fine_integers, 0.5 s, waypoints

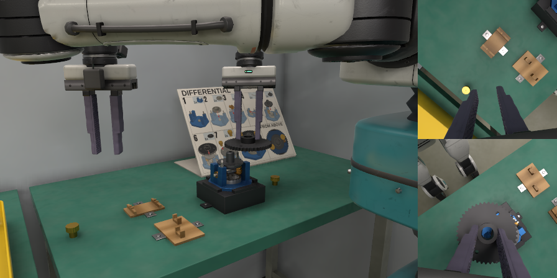R 469 28 176, -19 15 -97, 67 74 -1, 35. L 511 360 183, 0 0 -100, -59 -80 0, 34. Base. Camera -154 526 351, 83 -51 -23, -53 -85 -1
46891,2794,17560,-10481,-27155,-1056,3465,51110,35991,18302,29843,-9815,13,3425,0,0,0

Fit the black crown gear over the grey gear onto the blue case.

47287,8587,17675,-10542,-27161,-1186,33,51123,35945,18340,29837,-9813,24,3425,-1,-1,-4
